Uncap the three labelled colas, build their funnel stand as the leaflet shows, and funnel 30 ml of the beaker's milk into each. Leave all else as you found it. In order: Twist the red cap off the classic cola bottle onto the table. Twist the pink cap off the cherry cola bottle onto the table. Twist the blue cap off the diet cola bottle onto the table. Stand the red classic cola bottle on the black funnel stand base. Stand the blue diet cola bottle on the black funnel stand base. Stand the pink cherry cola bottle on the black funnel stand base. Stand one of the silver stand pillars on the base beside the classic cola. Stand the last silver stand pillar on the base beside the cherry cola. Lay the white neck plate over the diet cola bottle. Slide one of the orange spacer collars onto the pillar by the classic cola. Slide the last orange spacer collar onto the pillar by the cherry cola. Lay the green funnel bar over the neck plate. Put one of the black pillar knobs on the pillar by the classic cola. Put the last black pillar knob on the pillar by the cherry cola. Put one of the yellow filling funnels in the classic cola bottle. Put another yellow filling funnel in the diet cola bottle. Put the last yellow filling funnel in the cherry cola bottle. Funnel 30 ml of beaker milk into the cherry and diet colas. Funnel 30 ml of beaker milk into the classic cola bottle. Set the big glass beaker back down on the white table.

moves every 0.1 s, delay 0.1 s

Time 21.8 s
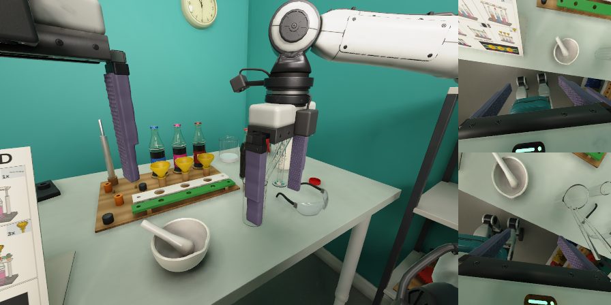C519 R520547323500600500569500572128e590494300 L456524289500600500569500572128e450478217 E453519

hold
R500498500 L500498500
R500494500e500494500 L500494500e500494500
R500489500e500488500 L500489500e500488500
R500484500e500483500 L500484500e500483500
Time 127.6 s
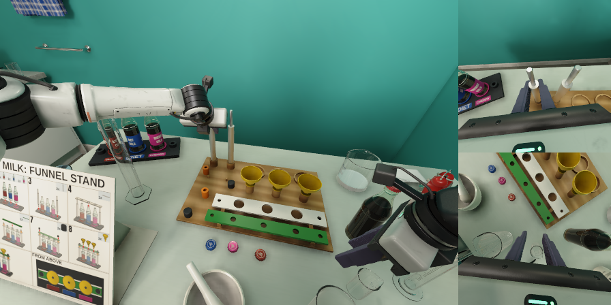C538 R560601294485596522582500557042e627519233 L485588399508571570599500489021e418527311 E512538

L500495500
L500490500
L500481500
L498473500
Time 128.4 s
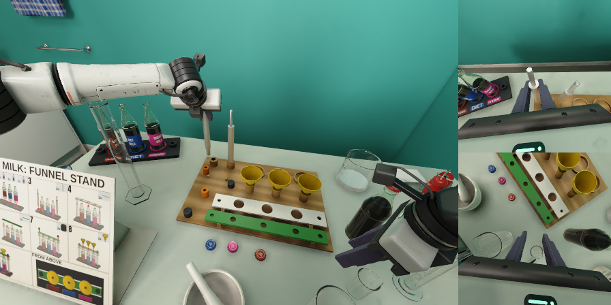C538 R560601294485596522582500557042e627519232 L475572400504571570600500494021e412520308 E512538

L449473502501493500500
L447474502500492500500
L447476501500492500500
L446478500500492500500
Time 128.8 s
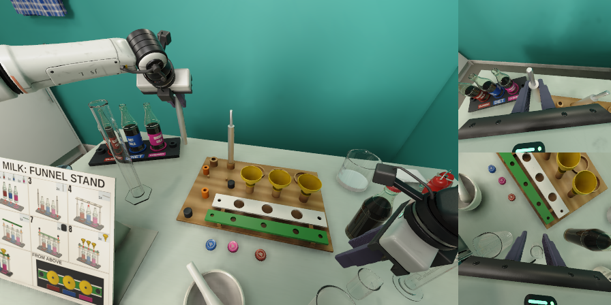C538 R560601294485596522582500557042e627519232 L452561401496571571600499506021e400517302 E512538

L445481499500493500500e478494484
L444482499500493501500
L443484499500493501500
L443487498500492500500
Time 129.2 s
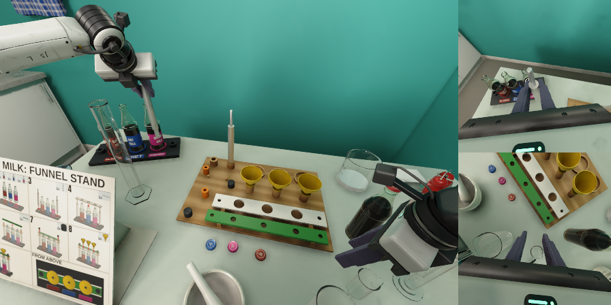C538 R560601294485596522582500557042e627519232 L427553401489571570599500516021e390516295 E512538

L443490498500492500500
L443492499500493500500
L442496500500493500500
L442501501500493501500
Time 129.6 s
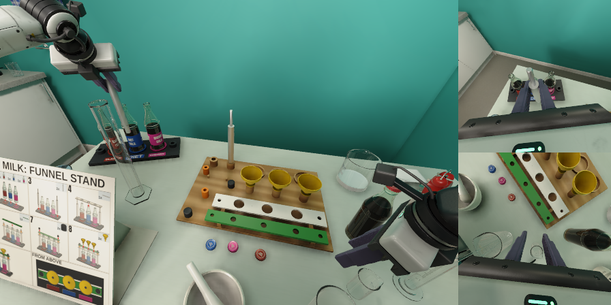C538 R560601294485596522582500557042e627519232 L401550401481571568596499527021e383518289 E512538

L443506503501494501500
L444511505501494500500
L447518508500494500500e498505499
L451524512500495500500
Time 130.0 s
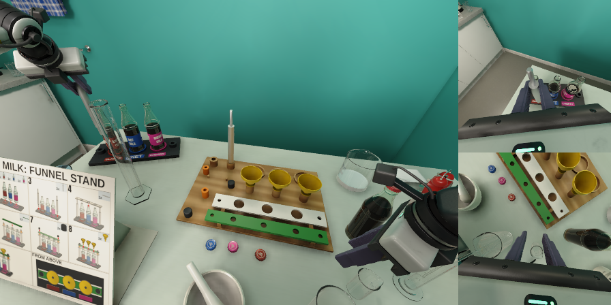C538 R560600294485596522582500557042e627519232 L376555404475571566593500536021e380521287 E512538

L459530518500496501500
L467537522500497501500
L478538524
L487535523501499500500
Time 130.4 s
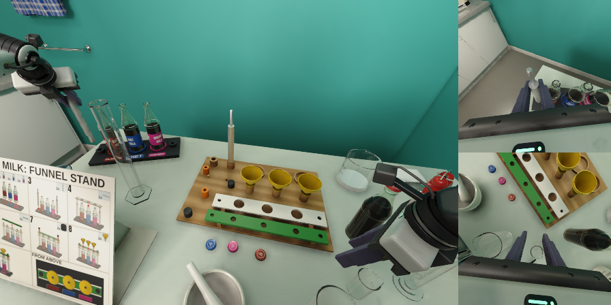C538 R560600294485596522582500557042e627519232 L361570413472571564592500540021e387527294 E512538

L495525516
L500516508
L502507503
L502501502500500500500
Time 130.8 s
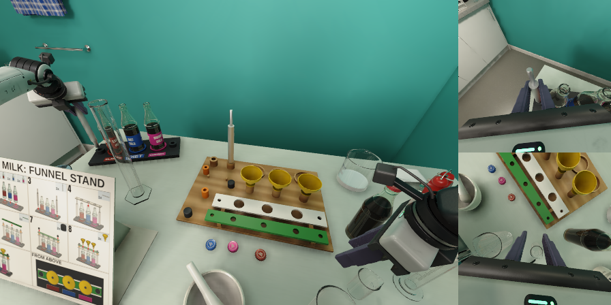C538 R560600294485596522582500557042e627519232 L359578417472571565591500540021e393531300 E512538

hold
hold
hold
hold
